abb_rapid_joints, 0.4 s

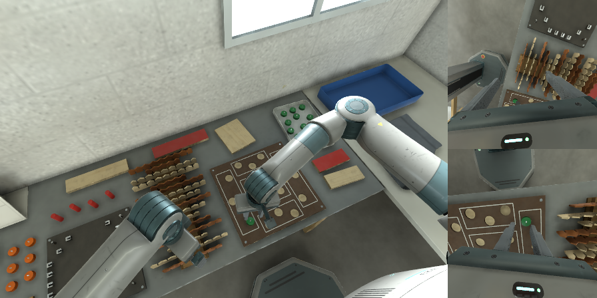R joints 86 1 -97 107 -97 85 -59, 437 119 47, 0 0 -100, 25 97 0, 42. L joints 113 73 -97 135 105 -96 -2, 404 361 217, 0 0 -100, 90 43 0, 128. Torso joints 723. Base. Camera 245 292 880, 50 -19 -85, -41 -91 -3
T_ROB_R: MoveAbsJ [85.6,0.9,-96.7,107.1,-96.7,84.7,-58.6], vmax, fine, tool0;
T_ROB_R: g_MoveTo 42.4;
T_ROB_L: MoveAbsJ [113.2,72.8,-97.4,134.8,105.0,-95.6,-2.5], vmax, fine, tool0;
T_ROB_L: g_MoveTo 128.0;
Set_torso [723.2];
Set_base [0.0,0.0,0.0];

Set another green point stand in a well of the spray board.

T_ROB_R: MoveAbsJ [87.2,14.3,-95.9,109.4,-95.2,84.5,-66.9], vmax, fine, tool0;
T_ROB_L: MoveAbsJ [113.2,72.9,-97.4,134.8,105.0,-95.6,-2.5], vmax, fine, tool0;
